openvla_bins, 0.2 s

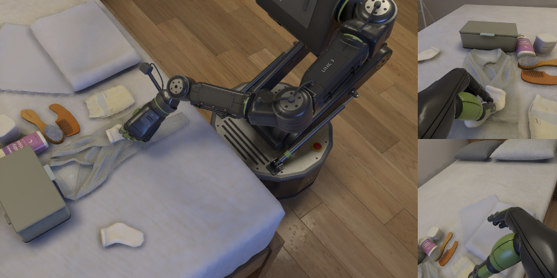R -234 -419 1141, -40 91 14, -81 -42 40, 96, tips 15 -12 123, 21 106 124, 4 106 125, -13 107 122, -28 104 102. L -241 -28 1192, -58 21 79, 46 -71 53, 0, tips 16 -40 125, 16 -53 126, 6 -45 63, -10 -43 56, -22 -42 51. Camera 1015, 7 -57 -82

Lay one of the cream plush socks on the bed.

128 128 128 128 128 128 255 128 128 128 128 128 128 128 128 128 128 128 128 128 128 128 127 131 133 128 128 128 0 128 133 132 127 124 132 128 128 128 128 128 129 128 128 128
